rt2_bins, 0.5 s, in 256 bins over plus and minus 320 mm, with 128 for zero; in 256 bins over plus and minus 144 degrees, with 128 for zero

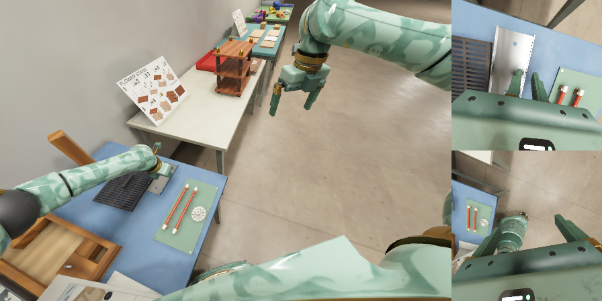R 475 -316 391, 0 0 -100, 0 -100 0, 110. L 572 149 49, 23 -14 -96, -53 -85 0, 20. Base. Head -15 50. Camera 144 -20 662, 62 -17 -77, -26 -97 0

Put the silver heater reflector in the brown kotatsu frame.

0 128 128 128 128 128 128 0 128 129 116 128 128 128 208 128 128 128 128 128
